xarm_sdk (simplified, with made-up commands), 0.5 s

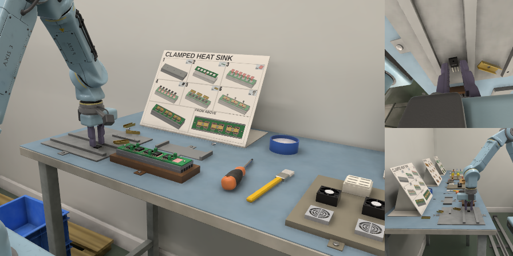R 454 90 21, 1 0 -100, 100 -2 1, 20. Base. Camera -156 -639 335, 81 52 -28, 54 -84 2
arm.set_servo_cartesian([454.5, 90.1, 21.3, 179.6, -0.1, 88.9])
arm.set_gripper_position(236)
base.move(0.0, 0.0, 0.0)

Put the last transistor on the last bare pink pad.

arm.set_servo_cartesian([454.8, 89.6, 13.9, 179.5, -0.1, 88.9])
base.move(0.0, -0.1, 0.0)
